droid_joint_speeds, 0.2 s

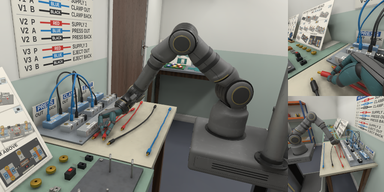R joints -22 44 -28 111 105 67 -82, 488 158 21, -23 72 -66, 94 33 4, 0, tips 15 30 105, 14 45 106, 6 37 56. Torso joints 484. Base. Camera 173 791 402, 25 -92 -31, -96 -29 7

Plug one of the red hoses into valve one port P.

[-0.32, -0.61, -0.21, 0.20, -0.36, -0.37, 0.10, 1.00, 0.000, 0.000, 0.000, 0.000, 0.000, 0.000, 0.000, 0.000, 0.000, 0.001, 0.000, 0.000, 0.00]
